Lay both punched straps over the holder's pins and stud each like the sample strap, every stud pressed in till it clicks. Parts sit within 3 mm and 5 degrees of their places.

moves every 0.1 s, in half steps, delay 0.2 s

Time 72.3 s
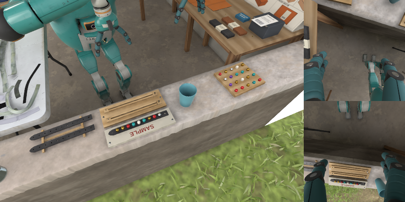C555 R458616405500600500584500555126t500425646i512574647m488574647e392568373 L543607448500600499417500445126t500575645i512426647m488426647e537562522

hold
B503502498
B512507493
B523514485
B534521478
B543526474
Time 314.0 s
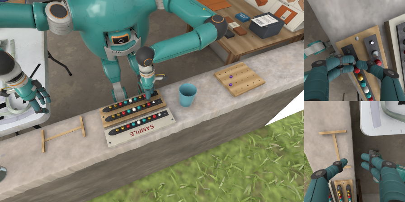C555 R391639346501600501464499593033t500475645i512524646m488524647e335566393 L495661373500600500495500400004t500513630i512491630m488491630e562599406

Li500497501m500498501
L500498500i500501500
L500494500m500501500
L500488500t500504500i500497500m500497500
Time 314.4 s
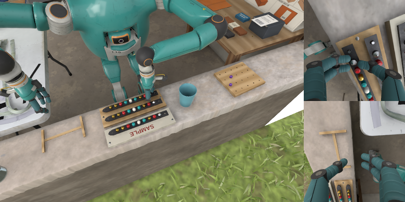C555 R391639346501600501464499593033t500475645i512524646m488524647e335566393 L495662374500600500495500400014t500516629i512484631m488484631e562599406

L500476500t500512500i500488500m500488500
L500464500t500517502i500483501m500483501
L505450505i500486501
L509442513t500507501
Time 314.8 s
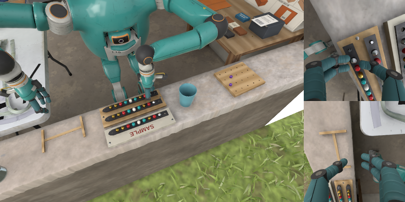C555 R391639346501600501464499593033t500475645i512524646m488524647e335566393 L494659374500600500495500400022t500521630i512481631m488480631e563598406

L519440525
L527440535
L528448538
L527460535
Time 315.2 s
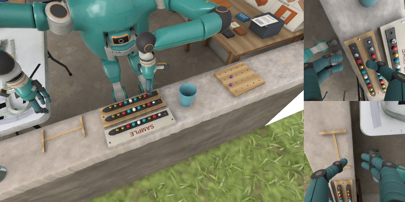C555 R391639346501600501464499593033t500475645i512524646m488524647e335566393 L497647377500600500494500400048t500534631i512467632m488467632e566591408

L521472526
L513484515
L506494508
hold
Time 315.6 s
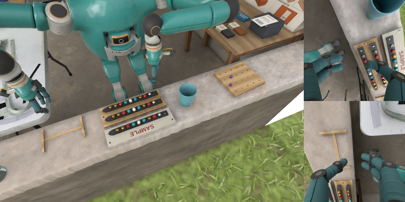C555 R391639346501600501464499593033t500475645i512524646m488524647e335566393 L503637384500600500495500400049t500534631i512467632m488467632e571585414

hold
hold
hold
hold
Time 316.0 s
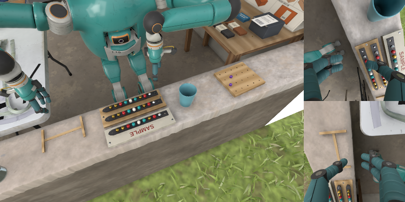C555 R391639346501600501464499593033t500475645i512524646m488524647e335566393 L503636385500600500495500400049t500534631i512467632m488467632e572585415

hold
hold
hold
hold
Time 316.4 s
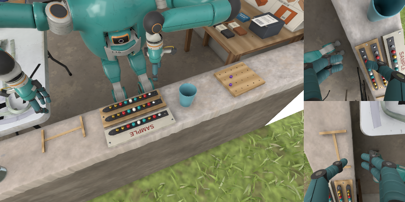C555 R391639346501600501464499593033t500475645i512524646m488524647e335566393 L503636385500600500494500400049t500534631i512467632m488467632e572585415

hold
hold
hold
hold
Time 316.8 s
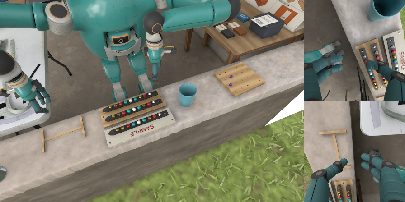C555 R391639346501600501464499593033t500475645i512524646m488524647e335566393 L503636385500600500494500400049t500534631i512467632m488467632e572585415

done
